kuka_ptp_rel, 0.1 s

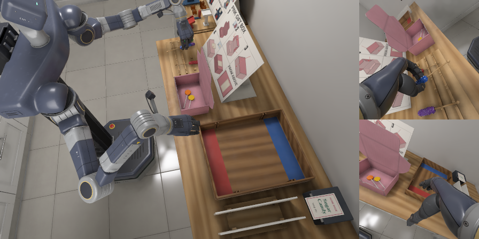R joints 67 75 -55 101 78 -87 26, 496 -281 1053, -2 26 -97, 100 8 0, 96, tips 15 -12 123, 21 106 124, 4 106 125, -13 107 122, -28 104 102. L joints 44 70 -54 61 87 -95 -67, 565 271 944, 3 3 -100, -21 98 2, 14, tips 15 -30 124, 24 -60 125, 7 -59 125, -10 -43 56, -22 -42 51. Torso joints 537. Base. Camera 493 -647 1798, 0 47 -88, 99 -10 -5

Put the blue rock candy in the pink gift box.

R: PTP_REL {A1 -0.06, A2 0.00, A3 -0.03, A4 -0.07, A5 -0.03, A6 0.03, A7 -0.02}
L: PTP_REL {A1 1.51, A2 -2.32, A3 -0.13, A4 7.24, A5 -2.90, A6 3.05, A7 8.80}
L: GRIP(0.0)
